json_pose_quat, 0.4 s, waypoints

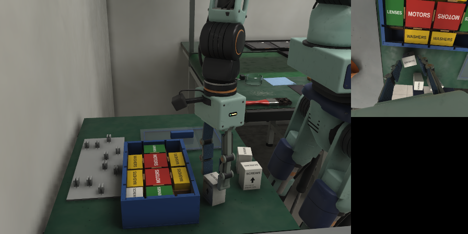R 378 221 830, 0 1 -100, 34 -94 0, 54. Camera 530 823 1217, -10 -92 -39, -99 11 0
{"arm": {"position": [0.378, 0.221, 0.830], "rotation": [0.003, -0.985, -0.173, -0.001], "gripper": 0.054}}

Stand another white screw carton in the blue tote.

{"arm": {"position": [0.378, 0.221, 0.831], "rotation": [0.001, -0.985, -0.173, -0.001], "gripper": 0.034}}
